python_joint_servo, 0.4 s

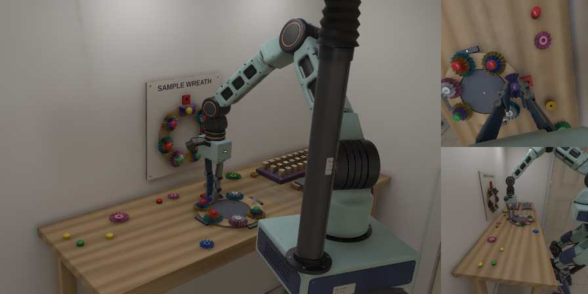R joints 8 48 29 96 -31 45 -75, 540 117 813, -1 0 -100, 94 35 -1, 20. Torso joints 329. Base. Camera -780 593 1490, 88 -33 -35, -33 -94 5
arm.servo_j([0.139, 0.835, 0.505, 1.677, -0.534, 0.779, -1.314])
arm.gripper.move(0.020)
torso.move(0.329)
base.move(0.000, 0.000, 0.000)

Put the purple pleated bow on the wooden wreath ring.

arm.gripper.move(0.031)
